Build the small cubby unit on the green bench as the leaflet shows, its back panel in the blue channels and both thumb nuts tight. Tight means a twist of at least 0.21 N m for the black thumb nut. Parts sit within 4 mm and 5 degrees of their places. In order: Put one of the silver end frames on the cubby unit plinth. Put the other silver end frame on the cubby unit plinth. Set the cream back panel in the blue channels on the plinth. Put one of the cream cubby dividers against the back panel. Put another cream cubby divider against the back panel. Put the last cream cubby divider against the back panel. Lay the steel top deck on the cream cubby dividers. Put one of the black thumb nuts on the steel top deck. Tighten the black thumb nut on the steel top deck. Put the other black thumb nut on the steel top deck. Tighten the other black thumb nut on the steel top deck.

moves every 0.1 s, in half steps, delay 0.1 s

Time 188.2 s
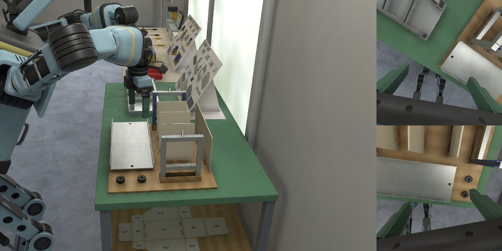C527 R467639550501600501548500412110e436569481 L447634634501600499548499412110e387600678

hold
R500494500 L500494500
R500478500e494478501 L500478500e499486496
R500460500500500498500e489456502 L498460498500500498500e495470493
R498448500e487444501 L498446500e494456491
R498446500500500498500e487446501 L498444500502500498500e492452488
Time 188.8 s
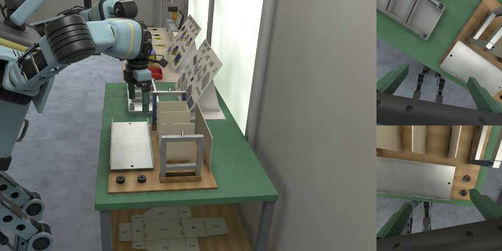C527 R467632550502600501548500412110e434564481 L447627633502600500548499412110e387596678

R500452500e487448501 L500450500e490452488
R500460498e491452504 L500460500e490456490
R500464498e491454502 L500464500e488458487
R500462500e491452504 L498460498e487456485
R500462500e489450506 L498462498e485454483
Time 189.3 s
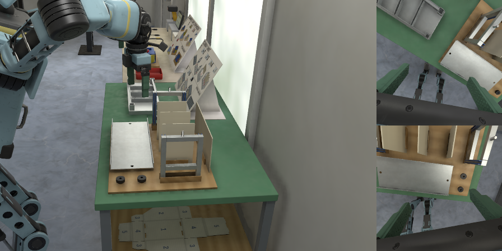C527 R467619550502600501548500412110e431550482 L447614633502600501548499412110e384583674

R500464500e490454508 L500466500e484456480
R500476500e492460511 L502478502498500502500e485464476
R502494500500500502500e499472514 L504498503497500504500e486478477
R504508501499500504500 L504510501e495496487
L502510500
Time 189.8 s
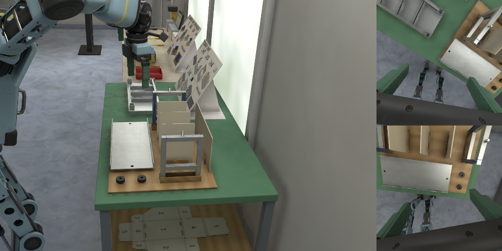C527 R467613550501600501548500412110e429538485 L447608634501600500548499412110e380572668

R500502500
hold
L498494500
B500500498
B502499491
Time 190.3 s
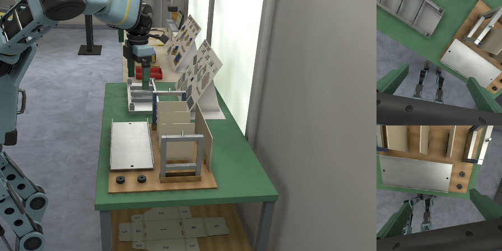C527 R467614550501600501548500412110e430538485 L447609634501600499548499412110e380573668

B503497480
B505495469
B507494458
B508492449
B509491441
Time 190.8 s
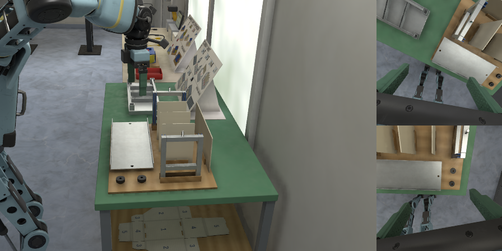C527 R467614534501600501538500407110e424538476 L457609620501600499538499408110e392573663

B511490435
B512489429
B512489426
B512488423
L498498500 B512488423
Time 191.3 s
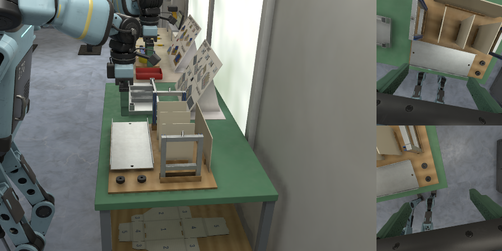C527 R462614498501600501512501401110e406538454 L474609583500600499513499401110e421573643

B511488424
B511489427
B511490431
B510491437
B509492445
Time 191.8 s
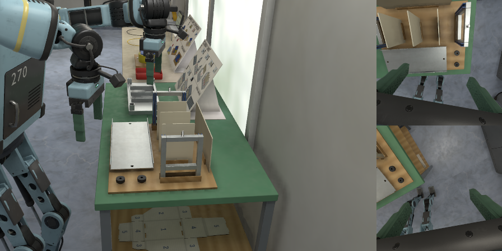C527 R445614462501600501484501401110e378538435 L481609541500600499484499401110e447573612

B507493453
B506494462
B505496472
B503498483
hold
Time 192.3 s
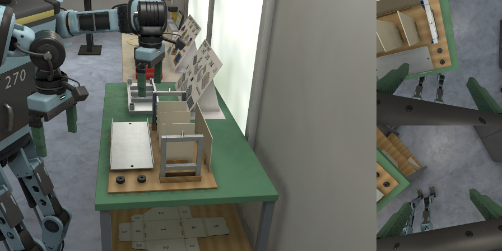C527 R432614446501600500469501405110e360538429 L479609518500600499470499405110e458573591

hold
hold
hold
hold
hold
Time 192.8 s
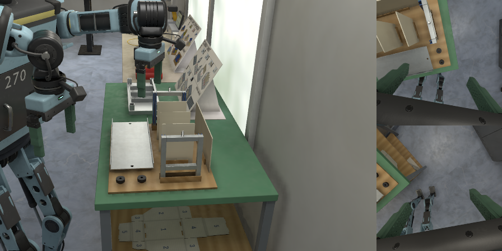C527 R432614446501600500469500405110e359538429 L479609518500600499469499405110e458573590

hold
L496500497498498502500
L494500491493498503500
L491500486491498506500e501500506
L489500483488496508500e502498509
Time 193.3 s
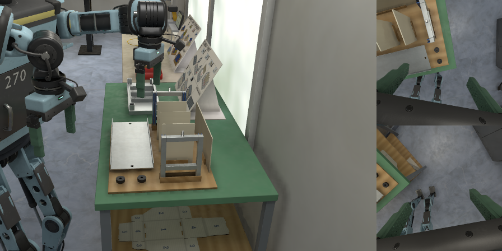C527 R432614446501600500469500405110e359538429 L478609516498600496470496405110e459573590

L486498481486494509500e502500509
L481498475483494511500e502502511
L479494473479492514500e503500513
L476494470478490518500e505502515
L472490468475488519500e505502515
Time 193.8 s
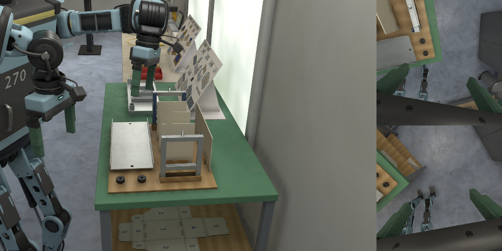C527 R432614446501600500469501405110e359538429 L473608510488597480478477405110e459573593

L471484463475484523500e503504517
L469474463472482527500e503502517
L467472462471482531500e506504522
L467464462471480533500e506504522
L469456463470476537500e505506524
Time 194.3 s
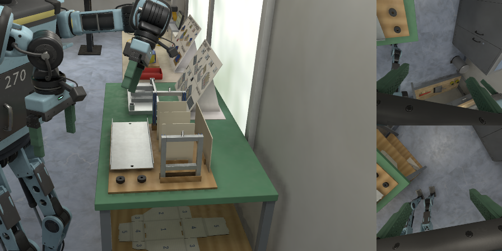C527 R432614446501600500469500405110e359538429 L465602500470583453502452412110e460574597

L471444463469474541500e503504525
L474442466470474547500e505506526
L482434468471472551500e505506526
L491428474472468555500e504508527
L500420480473468560500e502506529
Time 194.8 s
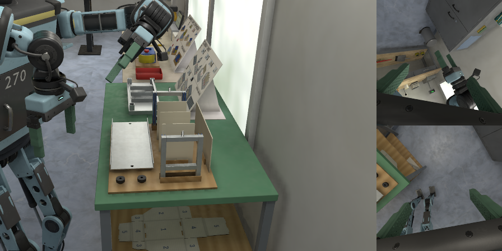C527 R432614446501600500469500405110e359539428 L458586490457550424548442434110e462575604

L513420484475466562500e502506529
L527424489476466566500e504508531
L539426498477464571500e503510533
L552430505478464575500e501510533
L563436513480464577500e499506533
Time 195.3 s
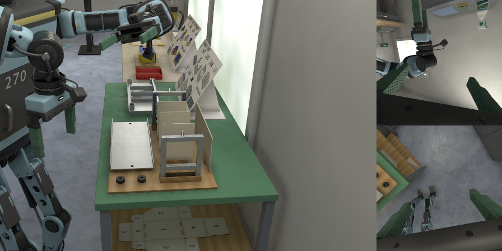C527 R432614446501600500469501405110e359539428 L465564488470506405592478469110e462576612

L576454520483464580500e499508535
L586466528485462583500
L588478537486462585500
L589490545486462585500
L585504553487464583500
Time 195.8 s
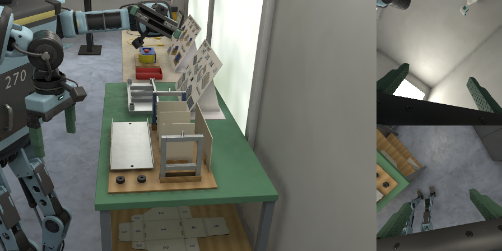C527 R432614446501600500469501405110e359538429 L488555495512483402586551502110e462577622

L578518559489466583500e494502538
L568530563491466584500e492504537
L559540570493468584500e490500539
L551548578490468586500
L544566591489464592500
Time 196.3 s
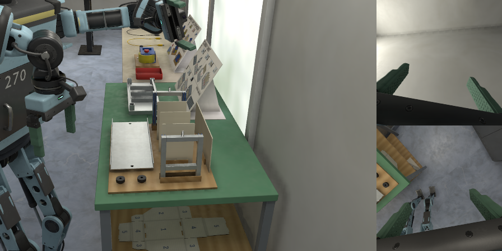C527 R432613446501600500469501405110e359538429 L507562513551502414519597513110e460578632

L539582608485458599500
L529588614481454598500
L519592612481452590500e479512553
L512588609483450580500e479508551
L505586605483448572500e478512545
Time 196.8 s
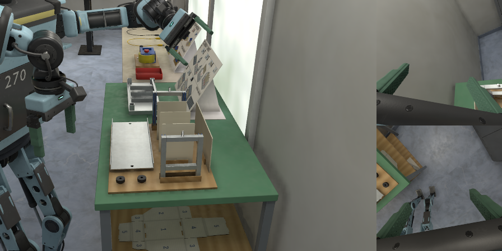C527 R432613446501600500469501405110e359538429 L515585543564544436435575486110e455581647

L497584600484448566500
L492572596485448560500
L486574595488448557500
L481568592491448551500
L476562587494448546500
